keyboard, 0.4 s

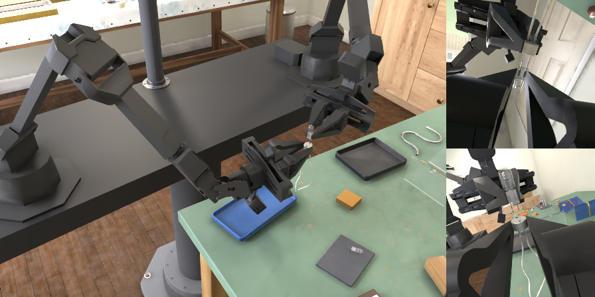R 163 487 645, 89 -14 43, 45 9 -89, 16. L 175 448 650, -68 14 -72, 73 4 -68, 11. Camera 650, 0 60 80, 100 0 0

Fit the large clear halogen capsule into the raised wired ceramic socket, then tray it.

R> x10 L> f3 x10
